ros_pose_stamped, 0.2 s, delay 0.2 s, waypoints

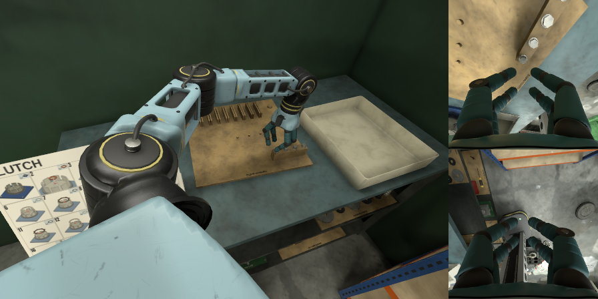R 434 -259 273, 0 0 -100, -30 -95 0, 15, tips 19 -16 131, 19 15 131, -19 16 131, -19 -16 131. L 505 395 107, -18 -4 -98, 19 -98 0, 21, tips 19 19 131, 19 -19 131, -19 -18 131, -19 18 131. Base. Head 58 49. Camera 95 67 639, 34 56 -75, 85 -52 0
right_pose: {position: {x: 0.4339, y: -0.2593, z: 0.2734}, orientation: {x: 0.989, y: -0.150, z: 0.001, w: 0.001}}
right_gripper: {position: 0.0147}
right_thumb: {thumb_x: 0.0186, thumb_y: -0.0156, thumb_z: 0.1306}
right_index: {index_x: 0.0186, index_y: 0.0154, index_z: 0.1310}
right_middle: {middle_x: -0.0186, middle_y: 0.0158, middle_z: 0.1307}
right_ring: {ring_x: -0.0186, ring_y: -0.0156, ring_z: 0.1307}
left_pose: {position: {x: 0.5047, y: 0.3946, z: 0.1073}, orientation: {x: 0.991, y: 0.097, z: -0.094, w: 0.010}}
left_gripper: {position: 0.0212}
left_thumb: {thumb_x: 0.0188, thumb_y: 0.0189, thumb_z: 0.1313}
left_index: {index_x: 0.0186, index_y: -0.0185, index_z: 0.1310}
left_middle: {middle_x: -0.0186, middle_y: -0.0180, middle_z: 0.1308}
left_ring: {ring_x: -0.0186, ring_y: 0.0180, ring_z: 0.1309}
base: {forward: 0.0000, left: 0.0000, turn_left: 0.000}
head: {pan: 1.020, tilt: 0.850}

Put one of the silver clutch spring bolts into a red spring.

right_pose: {position: {x: 0.4341, y: -0.2590, z: 0.2734}, orientation: {x: 0.989, y: -0.150, z: 0.002, w: 0.001}}
right_thumb: {thumb_x: 0.0186, thumb_y: -0.0156, thumb_z: 0.1304}
right_index: {index_x: 0.0186, index_y: 0.0152, index_z: 0.1309}
right_ring: {ring_x: -0.0186, ring_y: -0.0153, ring_z: 0.1303}
left_pose: {position: {x: 0.5055, y: 0.3951, z: 0.0885}, orientation: {x: 0.991, y: 0.097, z: -0.095, w: 0.008}}
left_gripper: {position: 0.0218}
left_thumb: {thumb_x: 0.0191, thumb_y: 0.0193, thumb_z: 0.1315}
left_index: {index_x: 0.0186, index_y: -0.0193, index_z: 0.1313}
left_middle: {middle_x: -0.0186, middle_y: -0.0177, middle_z: 0.1304}
left_ring: {ring_x: -0.0186, ring_y: 0.0176, ring_z: 0.1307}
base: {forward: 0.0000, left: 0.0000, turn_left: -0.001}
head: {pan: 1.019, tilt: 0.850}
